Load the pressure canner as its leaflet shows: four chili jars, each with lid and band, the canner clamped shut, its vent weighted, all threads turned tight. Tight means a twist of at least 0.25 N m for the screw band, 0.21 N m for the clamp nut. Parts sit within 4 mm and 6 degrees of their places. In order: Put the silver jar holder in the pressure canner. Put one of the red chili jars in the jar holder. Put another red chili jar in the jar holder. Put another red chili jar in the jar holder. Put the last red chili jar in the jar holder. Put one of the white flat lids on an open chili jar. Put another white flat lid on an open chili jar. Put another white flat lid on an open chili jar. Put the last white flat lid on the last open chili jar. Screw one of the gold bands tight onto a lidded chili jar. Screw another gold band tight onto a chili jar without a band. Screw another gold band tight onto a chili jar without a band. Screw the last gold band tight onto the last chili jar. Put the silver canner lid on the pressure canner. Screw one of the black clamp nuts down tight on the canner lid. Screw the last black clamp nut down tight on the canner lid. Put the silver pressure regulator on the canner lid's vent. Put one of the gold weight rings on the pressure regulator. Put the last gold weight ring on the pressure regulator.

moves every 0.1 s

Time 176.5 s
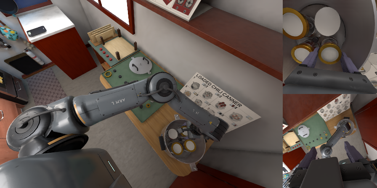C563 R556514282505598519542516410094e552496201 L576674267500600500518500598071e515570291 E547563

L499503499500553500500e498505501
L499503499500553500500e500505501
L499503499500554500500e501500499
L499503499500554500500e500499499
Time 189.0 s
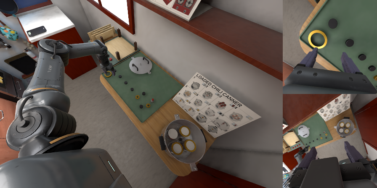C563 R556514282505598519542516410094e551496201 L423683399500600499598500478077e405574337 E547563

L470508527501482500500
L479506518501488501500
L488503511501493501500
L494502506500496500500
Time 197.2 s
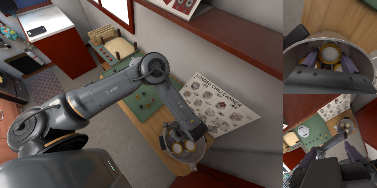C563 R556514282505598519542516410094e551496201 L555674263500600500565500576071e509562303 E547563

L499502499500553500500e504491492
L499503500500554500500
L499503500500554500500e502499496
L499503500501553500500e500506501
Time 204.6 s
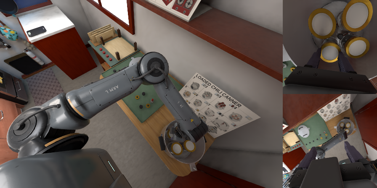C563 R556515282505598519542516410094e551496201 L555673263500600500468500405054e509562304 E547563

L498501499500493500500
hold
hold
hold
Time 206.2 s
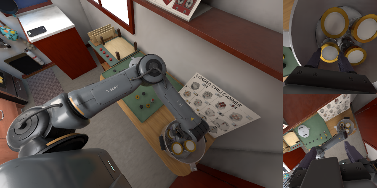C563 R556515282505598519542516410094e551496201 L555673263500600500511500401055e508566306 E547563

L497512500500534500500e504496493
L496516500500545500500e505494492
L495517500500551500500
L495517500500554500500e505499491
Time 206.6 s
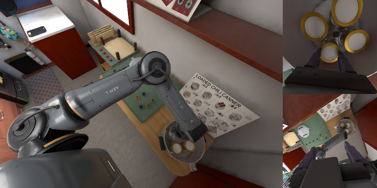C563 R556515282505598519542516410094e551496201 L555674263501600500446500416055e509561303 E547563

L495517500500555501500e503505496
L494517500500555501500e503510496
L494517499500556500500e502510498
L494517500500556500500e502508498
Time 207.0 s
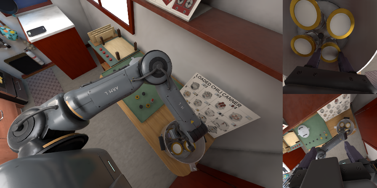C563 R556515282505598519542516410094e551496201 L555673263500600499402500482055e509558302 E547563

L494517500501552501500e502510499
L495517500501548500500e503509497
L495518500500538500500e504504494
L495518500500526501500e504503494
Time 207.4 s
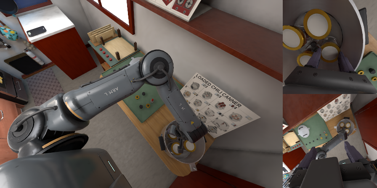C563 R556515282505598519542516410094e551496201 L555674263500600500409500542055e510557300 E547563

L495518500500515500500
hold
hold
L497507500
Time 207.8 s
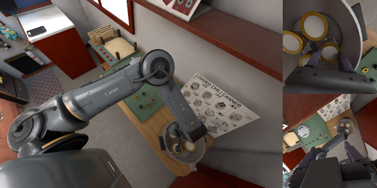C563 R556515282505598519542516410094e551496201 L555673263500600500413500549055e510556300 E547563

L499499500500498500500
L500496500500483500500
L502496500500466500500
L501499500500456500500
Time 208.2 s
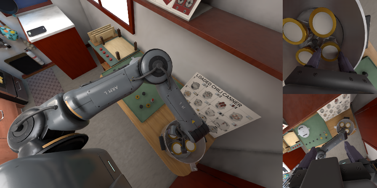C563 R556514282505598519542516410094e551496201 L555672263500600500401500515055e509557302 E547563

L500501499500453500500
L500500500500452500500
L500500500500451500500
L500501501500451500500
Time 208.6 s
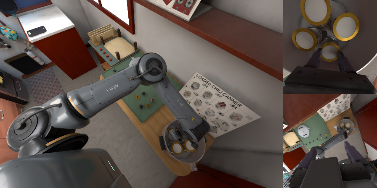C563 R556514282504598519542516410094e551496201 L555672263500600500417500444055e508565306 E547563

L500501500500452500500
L500501500500452500500
L500501499500452500500
L500501499500454500500
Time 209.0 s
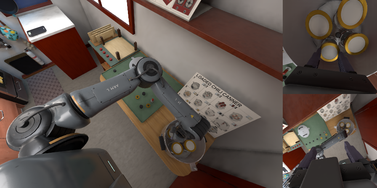C563 R556515282504598519542516410094e551496201 L555672263500600499476499403055e506572308 E547563

L500500500500459500500
L500500501500468500500
L500501500500478500500
L500505500500489500500
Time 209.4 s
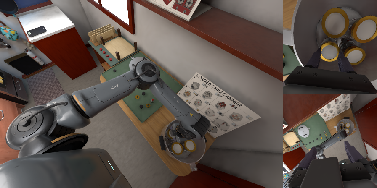C563 R556515282504598519542516410094e551496201 L555673263500600499519499402055e505577310 E547563

L499507500500498500500
L499507500500510500500e503497497
L498509499500522500500
L497512499500535500500
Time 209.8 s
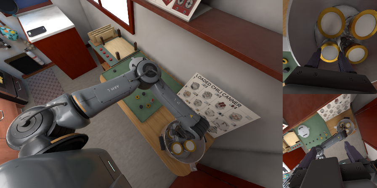C563 R556515282505598519542516410094e551496201 L555674263501600500498500400055e505575309 E547563

L495516499500546501500
L495517500500552501500
L494517500500554500500
L495517499500556500500
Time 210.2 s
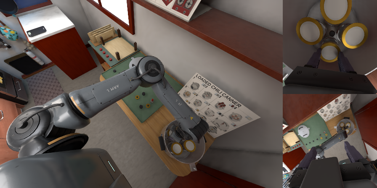C563 R556515282505598519542516410094e551496201 L555674263501600500429500430055e507569307 E547563

L494517500500556501500
L495517500500555501500
L494517499500555500500
L495518499500553500500
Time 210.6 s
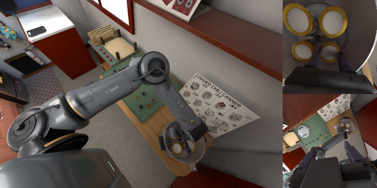C563 R556515282505598519542516410094e551496201 L555674263500600500400500503055e509562303 E547563

L495518500501547501500
L495518499500537500500
L494518499500525500500
L495518499500514501500
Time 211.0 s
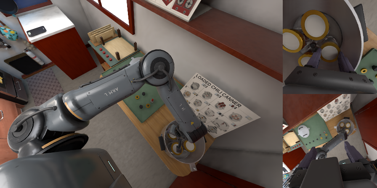C563 R556515282505598519542516410094e551496201 L555674263500600500412500548055e510556300 E547563

hold
hold
L495518499500505500500
L495518499500508500500
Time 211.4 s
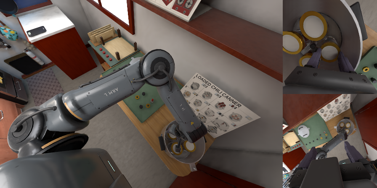C563 R556515282505598519542516410094e551496201 L555674263500600500414500550055e510556300 E547563

L495518499500509501500
L495518499500510501500
L495518499500509500500
L495518499500508500500
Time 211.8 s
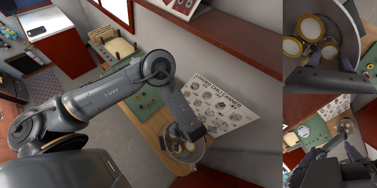C563 R556515282505598519542516410094e551496201 L555674263501600500420500560055e510555299 E547563

L495518499500507501500
L494518499500506501500
hold
L494518499500503501500
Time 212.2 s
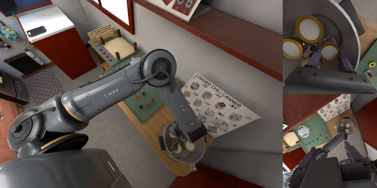C563 R556515282505598519542516410094e551496201 L555674263500600500423500564055e511554298 E547563

L494518499500503501500
hold
L494518499500503500500
hold
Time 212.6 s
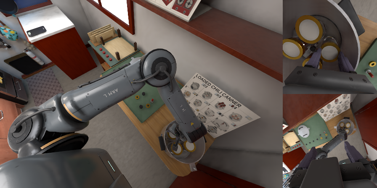C563 R556515282505598519542516410094e551496201 L555674263501600500424500565055e511554298 E547563

hold
L495509499500501501522
L495498499500499501500
L497481499500497501500e496484501
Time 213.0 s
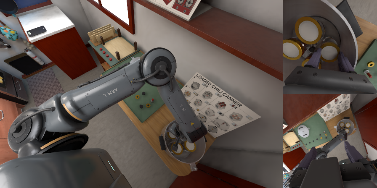C563 R556514282504598519542516410094e551495201 L553672263499600500423499564055e511553298 E547563

L502462500500495500500e492472502
L503455500500499500500e489468503
L501458500500504500500e489470501
L501468500500505500500
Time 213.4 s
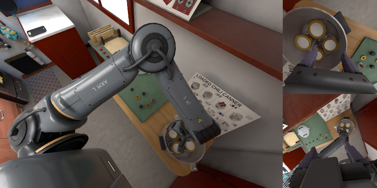C563 R556514282504598519542516410094e551496201 L555653263500600500423500564077e506540299 E547563

L501479500500504500500
L500491499
L500498500500501500500
hold
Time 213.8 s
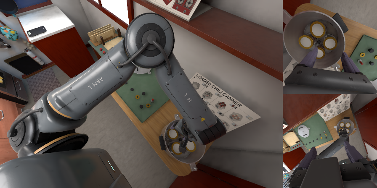C563 R556514282504598519542516410094e551496201 L555649263500600500425500566077e504536299 E547563

hold
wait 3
L500502501
hold
hold
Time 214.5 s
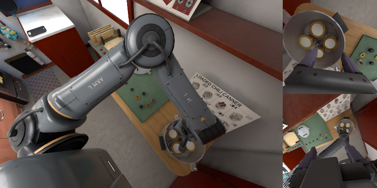C563 R556515282504598519542516410094e551496201 L555650263500600500425500566077e505537299 E547563

hold
B500502497
B498508486
L500500500 B497517472
B496526458
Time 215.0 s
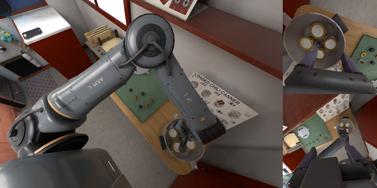C563 R556515282505598519542516410094e550496201 L555650263500600500425500566077e505537300 E547563

B495533447
B494538438
B494542432
B494543429
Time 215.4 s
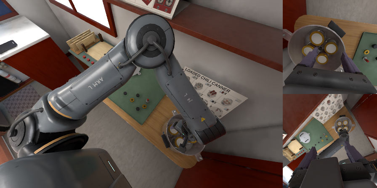C563 R556515282504598519542516410094e551496201 L555650263500600500425500566077e505537299 E547563

B495543429
B495540433
B495536441
B496530451
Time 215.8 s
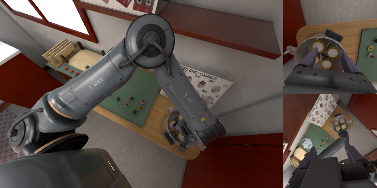C563 R556515282504598519542516410094e550496201 L555650263500600500425500566077e505537299 E547563

B497522463
B498514476
hold
hold
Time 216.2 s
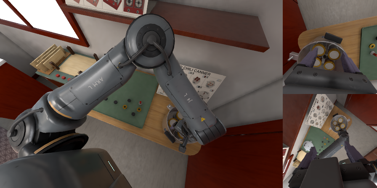C563 R556515282504598519542516410094e551496201 L555650263500600500425500566077e505537299 E547563

hold
hold
hold
L493501507500494500463
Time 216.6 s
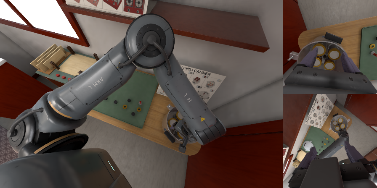C563 R556515282504598519542516410094e551496201 L555650263500600500425500566077e505537299 E547563

L486503515500487500500
L477505526500479500500
L470506534500474500500
L463506540499472500500
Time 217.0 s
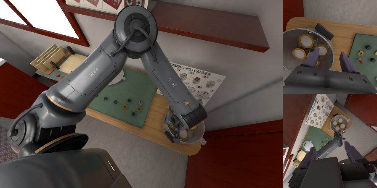C563 R556515282504598519542516410094e551496201 L545652274500600500409500541067e497538311 E547563

L461507542499472500500
L459508544500472501500
L459508544500472501500
L460508543500471500500
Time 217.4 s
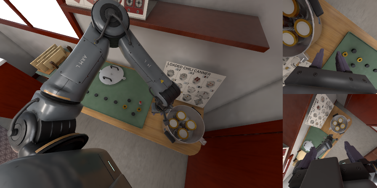C563 R556515282504598519542516410094e551496201 L527655293500600500400500499040e478541327 E547563

L461508543500469500500e447518532
L460508544500469501500e441528531
L459508544500469501500e440525524
L460508544501469500500e439524517
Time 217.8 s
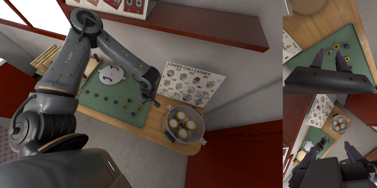C563 R556515282504598519542516410094e551496201 L507659315500600499415500448040e453550340 E547563

L461508544501470500500e439526511
L459508544500470501500e441525505
L460507544500469500500e446516499
L460508544501469500500
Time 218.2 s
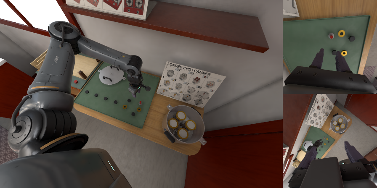C563 R556515282504598519542516410094e551496201 L489662334500600500449500414040e426560342 E547563

L460508544501469500500
L460508543500469500500
L460508544500469500500
L461508544500470500500
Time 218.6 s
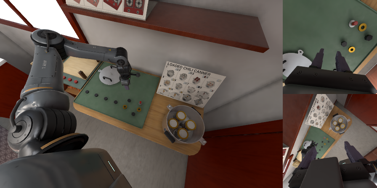C563 R556515282504598519542516410094e551496201 L471666354500600500494500400040e408565338 E547563

L461508544500470501500
L460508544501469501500
L460507544501469500500
L460507544501469500500
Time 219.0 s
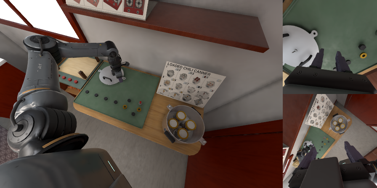C563 R556515282504598519542516410094e551496201 L453669373500600500541500409040e400568335 E547563

L460508544501470500500
L461508543500470500500
L461507543500469500500
L463507542501470500500
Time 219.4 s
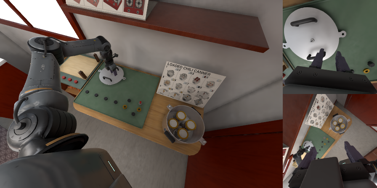C563 R556515282505598519542516410094e551496201 L435673392501600499578499438040e401570335 E547563

L464507539501473501500
L473505530500479501500
L482503521500485500500
L489502513501492500500
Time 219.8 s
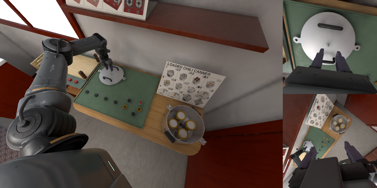C563 R556515282505598519542516410094e551496201 L425675404500600499592499462040e409573339 E547563

L494501507501496501500
L498501503
hold
L499500500500500500500
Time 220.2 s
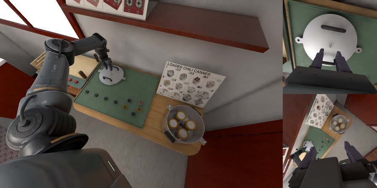C563 R556515282504598519542516410094e551496201 L423675405500600500594500465040e410574339 E547563

hold
L500502500
L501510500
L501520500
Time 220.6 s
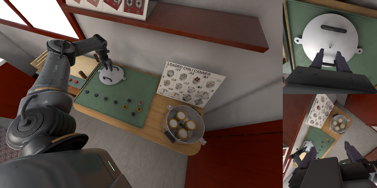C563 R556515282504598519542516410094e551496201 L423678406500600500594500465040e411575339 E547563

L500529500
L500532500
L500527499
L500519500
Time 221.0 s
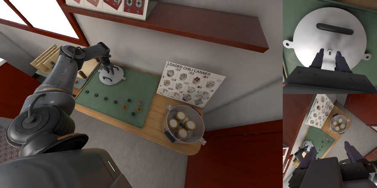C563 R556515282505598519542516410094e551496201 L423691405500600500594500465040e417583340 E547563

L500511501
L501506500
L499503500
hold
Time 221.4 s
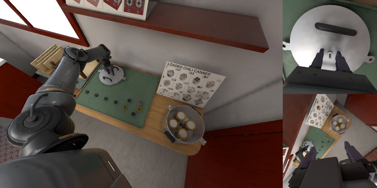C563 R556515282504598519542516410094e551496201 L423693405500600500594500465040e419585340 E547563

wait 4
L500499500
hold
hold
hold
L500500500500500500460
hold
hold
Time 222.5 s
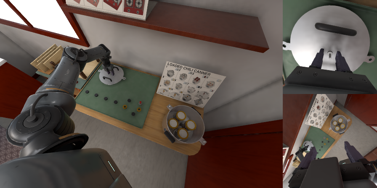C563 R556515282504598519542516410094e551496201 L423693405500600500594500465040e418585340 E547563

hold
hold
hold
L501495499
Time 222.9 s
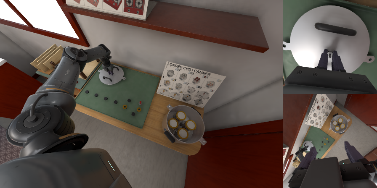C563 R556515282504598519542516410094e551496201 L423693405500600500594500465017e418585340 E547563

L504488496
L512478491500501500500e481477499
L523472483500503499500e475472497
L533469474500504499500
